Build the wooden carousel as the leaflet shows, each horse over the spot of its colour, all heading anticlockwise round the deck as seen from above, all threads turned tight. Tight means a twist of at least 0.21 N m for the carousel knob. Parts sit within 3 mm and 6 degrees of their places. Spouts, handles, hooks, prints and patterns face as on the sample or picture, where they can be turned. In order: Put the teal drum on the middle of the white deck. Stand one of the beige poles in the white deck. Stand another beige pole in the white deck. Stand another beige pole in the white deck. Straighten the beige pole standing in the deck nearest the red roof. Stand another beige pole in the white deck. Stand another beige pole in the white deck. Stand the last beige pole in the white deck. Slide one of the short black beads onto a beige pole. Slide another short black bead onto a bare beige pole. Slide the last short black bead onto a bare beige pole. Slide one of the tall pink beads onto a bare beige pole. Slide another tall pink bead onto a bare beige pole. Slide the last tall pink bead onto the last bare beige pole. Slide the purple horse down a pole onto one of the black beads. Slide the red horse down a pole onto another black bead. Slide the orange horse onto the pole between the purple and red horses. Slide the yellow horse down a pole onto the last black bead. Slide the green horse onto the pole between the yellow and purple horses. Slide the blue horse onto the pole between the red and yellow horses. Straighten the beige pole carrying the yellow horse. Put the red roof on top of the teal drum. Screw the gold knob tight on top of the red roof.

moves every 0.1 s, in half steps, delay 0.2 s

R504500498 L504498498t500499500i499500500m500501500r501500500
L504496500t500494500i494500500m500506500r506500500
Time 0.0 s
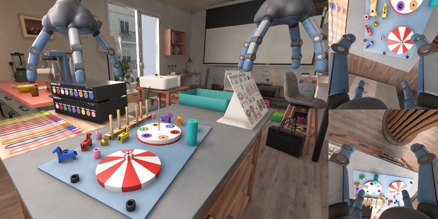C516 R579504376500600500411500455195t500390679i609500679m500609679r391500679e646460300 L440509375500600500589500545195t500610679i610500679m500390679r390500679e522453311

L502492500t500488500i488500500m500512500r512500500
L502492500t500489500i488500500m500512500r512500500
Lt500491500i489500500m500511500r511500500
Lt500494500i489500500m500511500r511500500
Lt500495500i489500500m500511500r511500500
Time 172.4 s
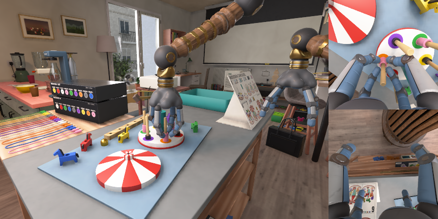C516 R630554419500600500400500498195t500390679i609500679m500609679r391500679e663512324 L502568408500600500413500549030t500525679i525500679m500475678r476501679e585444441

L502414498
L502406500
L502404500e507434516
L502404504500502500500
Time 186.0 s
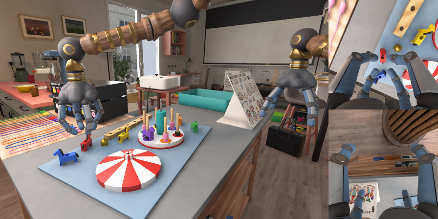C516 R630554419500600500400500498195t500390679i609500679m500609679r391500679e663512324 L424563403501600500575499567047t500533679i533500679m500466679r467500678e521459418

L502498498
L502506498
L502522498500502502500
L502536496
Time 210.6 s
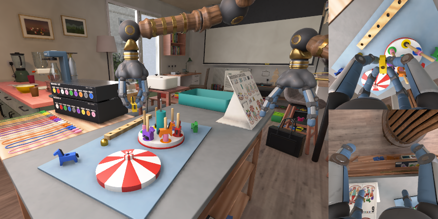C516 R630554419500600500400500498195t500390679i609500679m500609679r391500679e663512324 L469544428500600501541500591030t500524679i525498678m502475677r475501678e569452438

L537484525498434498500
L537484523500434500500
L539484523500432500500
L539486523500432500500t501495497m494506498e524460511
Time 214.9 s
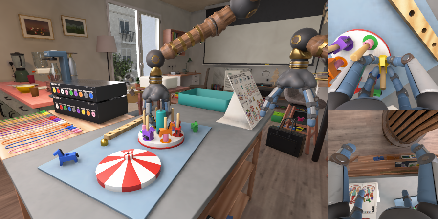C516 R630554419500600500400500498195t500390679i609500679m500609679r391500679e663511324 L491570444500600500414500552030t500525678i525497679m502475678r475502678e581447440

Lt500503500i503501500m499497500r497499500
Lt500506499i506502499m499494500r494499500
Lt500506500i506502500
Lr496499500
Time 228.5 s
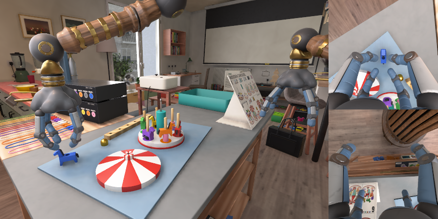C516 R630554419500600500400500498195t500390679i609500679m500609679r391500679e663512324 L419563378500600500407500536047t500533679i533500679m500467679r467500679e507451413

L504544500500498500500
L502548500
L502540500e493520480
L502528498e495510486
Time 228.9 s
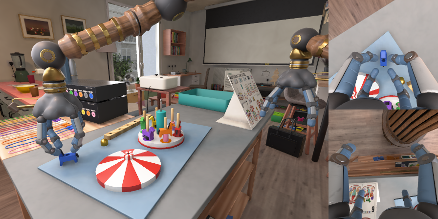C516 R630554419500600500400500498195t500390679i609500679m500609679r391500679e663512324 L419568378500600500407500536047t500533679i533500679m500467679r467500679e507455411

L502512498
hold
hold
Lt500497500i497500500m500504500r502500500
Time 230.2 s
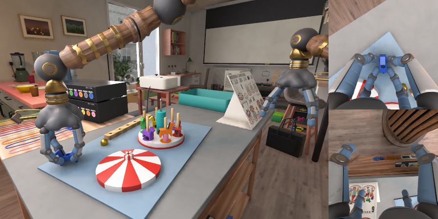C516 R630554419500600500400500498195t500390679i609500679m500609679r391500679e663512324 L419576378500600500407500536032t500526680i528499680m501474680r472500680e506458408

L506456502500502502500m498508496
L514432509500506500500i492504496m496507497r506496497
L529416517500510500500i492505496e526458547
L547416528500516500500
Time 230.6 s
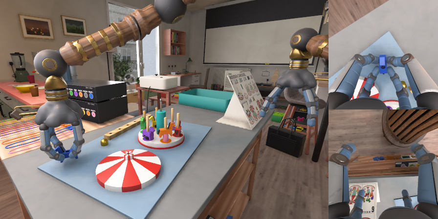C516 R630554419500600500400500498195t500390679i609500679m500609679r391500679e663512324 L419572378499600500407500536028t500524678i526497678m502477678r475502678e508456411

L564426540500524498500
L576442547498528498500
L582454553498530498500i492506496m495506497r505495497e582480555
L586462557500532498500e586480551
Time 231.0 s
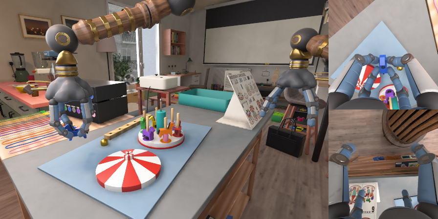C516 R630554419500600500400500498195t500390679i609500679m500609679r391500679e663512324 L428555385499600500412499547028t500524678i526498678m502477678r475502678e518447424

L588462557500532498500i492507496e590484545
L588460557500532498500i492507497r506494498e592484539
L588460555500532498500e593484533
L588462555500534498500e593482529
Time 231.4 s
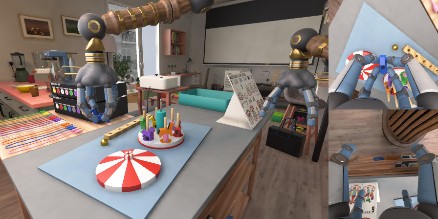C516 R630554419500600500400500498195t500390679i609500679m500609679r391500679e663512324 L444547395499600500423499564028t500524678i526498678m502477678r475502677e539443435

L586462557500534498500e595480524
L586462557498532498500i492507496m494507497e595478518
L586462557498532498500
L586460557500532498500
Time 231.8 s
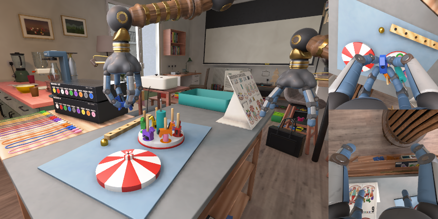C516 R630554419500600500400500498195t500390679i609500679m500609679r391500679e663512324 L465538410499600501444499583028t500524678i526498678m502476678r475501678e561439442

L586460555500532498500
L586460555500532498500
L586462555500532498500e592472495
L588470557500532498500e590476489
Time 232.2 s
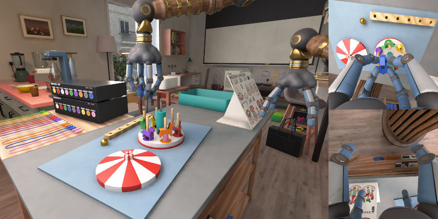C516 R630554419500600500400500498195t500390679i609500679m500609679r391500679e663512324 L484529423499600500466500594028t500524678i526498678m502476678r475501678e583434444

L586486555500530498500e587486483
L572526545500526498500e567510479
L553564532500520498500e539530481
L529590517e513546483
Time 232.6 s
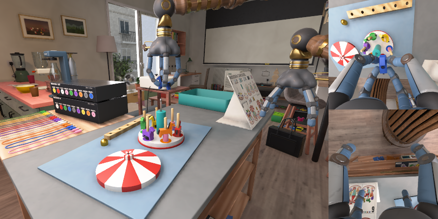C516 R630554419500600500400500498195t500390679i609500679m500609679r391500679e663512324 L503523435499600500490500600028t500524678i526498678m502476678r475501678e604429441

L510596506502504500500e495552486
L500578498
L500550496
L502522496
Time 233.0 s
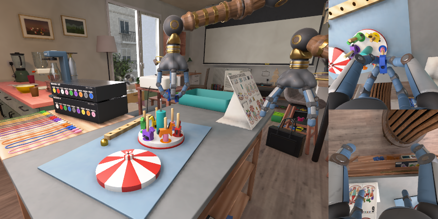C516 R630554419500600500400500498195t500390679i609500679m500609679r391500679e663512324 L510541440500600499500501600028t500524678i526498678m502476678r475501678e609438437

hold
L504498498
hold
hold
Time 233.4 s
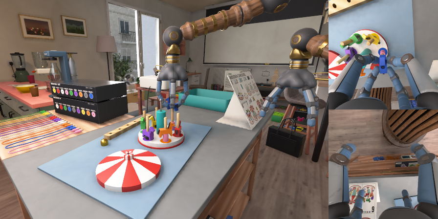C516 R630554419500600500400500498195t500390679i609500679m500609679r391500679e663512324 L510548440500600500500500600028t500524678i526498678m502476678r475501678e608442436

L500500500500504500500
L500504502500510500500
L502506500
L502508498
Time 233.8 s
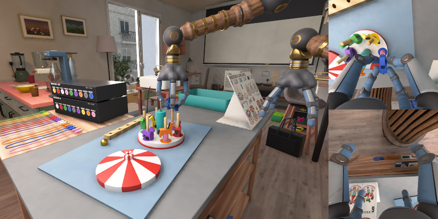C516 R630554419500600500400500498195t500390679i609500679m500609679r391500679e663512324 L510548440500600500500500600028t500524678i526498678m502476678r475501678e608443436

L502508498
L502506498
L502502498
L502500498
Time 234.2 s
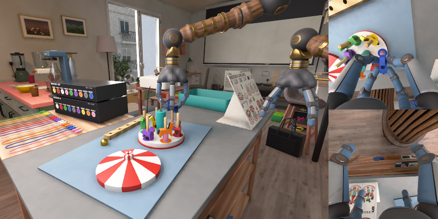C516 R630554419500600500400500498195t500390679i609500679m500609679r391500679e663512324 L510551441500600500504500600028t500524678i526498678m502476678r475501678e607445436

hold
hold
L502506494
L502516492
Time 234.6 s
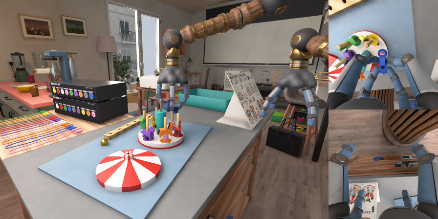C516 R630554419500600500400500498195t500390679i609500679m500609679r391500679e663512324 L510551441500600500504500600028t500524678i526498678m502476678r475501678e607445436

L502530494
L500540496
L500544496
L502542498
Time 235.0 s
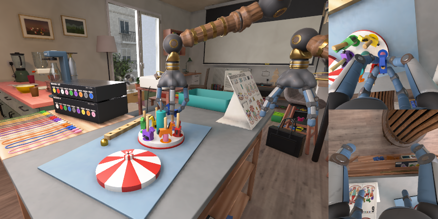C516 R630554419500600500400500498195t500390679i609500679m500609679r391500679e663512324 L510555440500600500504500600028t500524678i526498678m502476678r475501678e607447435

L502532498
L502518498
L502506498
hold
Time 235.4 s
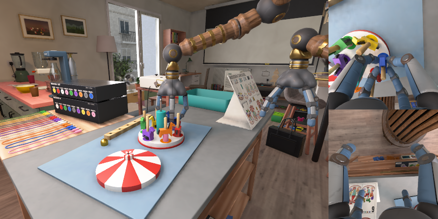C516 R630554419500600500400500498195t500390679i609500679m500609679r391500679e663512324 L509565440500600500504500600028t500524678i526498678m502476678r475501678e605453433

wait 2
Lt501497499i496504499m497503499r503497499
Lt500501500i499500500m500501500r501500500
Li501500500m500499500r499500500
Lt500502500i502500500m500498500r498500500
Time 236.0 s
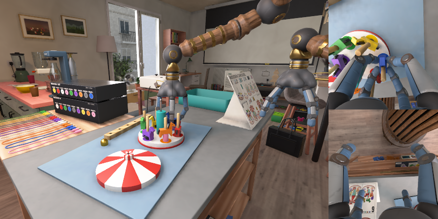C516 R630554419500600500400500498195t500390679i609500679m500609679r391500679e663512324 L509566440500600500504500600028t500524679i526498679m502476678r474502678e605453433

Lt500502500m499497500r497499500
Lt500503500i503501500m499497500r497499500
Lt500507500i507502500m498493500r493499500
Li508503500r495499500
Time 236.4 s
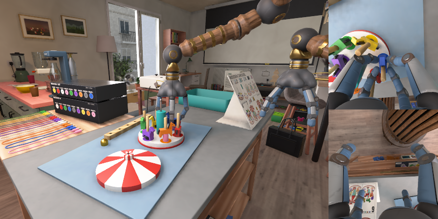C516 R630554419500600500400500498195t500390679i609500679m500609679r391500679e663512324 L510566440500600500504500600033t500527679i528497679m503474679r472502678e605453433

Lt500504500i508503500
Li506503500r499499501
L504494496m499499500
L506490496
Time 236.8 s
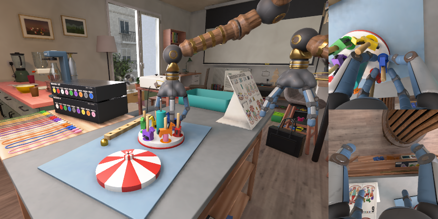C516 R630554419500600500400500498195t500390679i609500679m500609679r391500679e663512324 L510566440500600500504500600046t500533679i536500679m501468678r467501678e605453433

L504480496i498500500e502484506
L502464496i496499500
L502442498i495499500
L502420498
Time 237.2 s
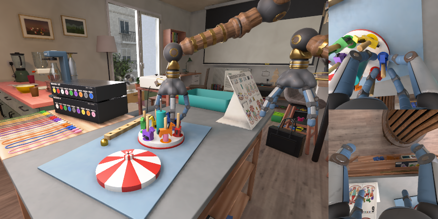C516 R630554419500600500400500498195t500390679i609500679m500609679r391500679e663512324 L510564439500600500504500600046t500533679i538501679m500467678r467500679e605452433

L502404498
L502400496
L495402486e505450516
L485410469e493454518
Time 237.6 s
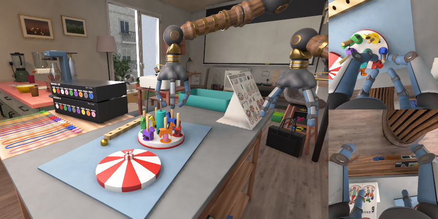C516 R630554419500600500400500498195t500390679i609500679m500609679r391500679e663511324 L510545439500600501504499600046t500533679i533500679m500467678r467500679e609443436

L472434445
L459472421
L453502408
L450520404
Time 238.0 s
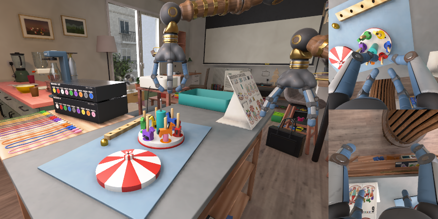C516 R630554419500600500400500498195t500390679i609500679m500609679r391500679e663512324 L506529431500600501504499600046t500533679i533500679m500467678r467500679e608435439

L450528404
L450528404
L452526404e424542495
L454528404e422540491
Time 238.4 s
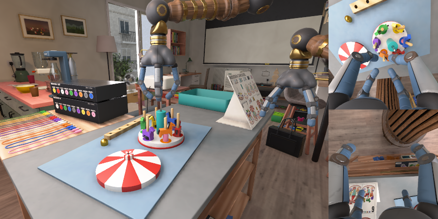C516 R630554419500600500400500498195t500390679i609500679m500609679r391500679e663512324 L494533410500600500504500600046t500533679i533500679m500467678r467500679e594443440

L454528406
L452528406
L453532408
L455542412
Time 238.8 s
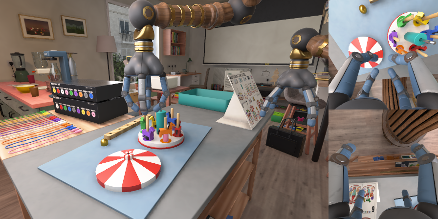C516 R630554419500600500400500498195t500390679i609500679m500609679r391500679e663512324 L483540389501600500504500600046t500533679i533500679m500467678r467500679e576452438

L463560425
L474578443500502502500
L485576465
L495560482
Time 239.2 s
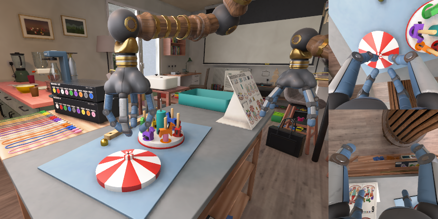C516 R630554419500600500400500498195t500390679i609500679m500609679r391500679e663512324 L474552372501600500505500600046t500533679i533500679m500467678r467500679e559463431

L502536496
hold
L502500500
hold
